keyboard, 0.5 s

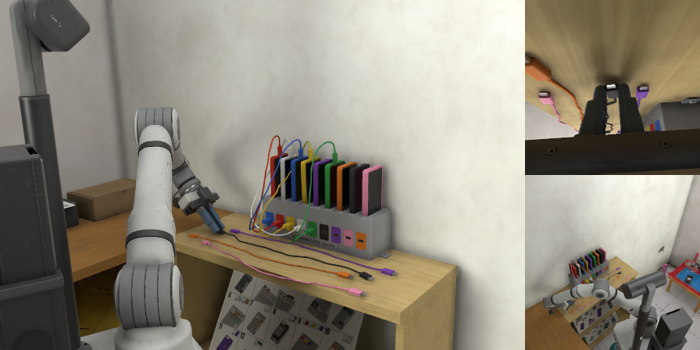R -146 512 1480, 55 74 -39, 59 -1 81, 12. Camera 532, -1 24 97, 100 4 0

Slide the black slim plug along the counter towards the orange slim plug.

> a3 f2 w3 z15
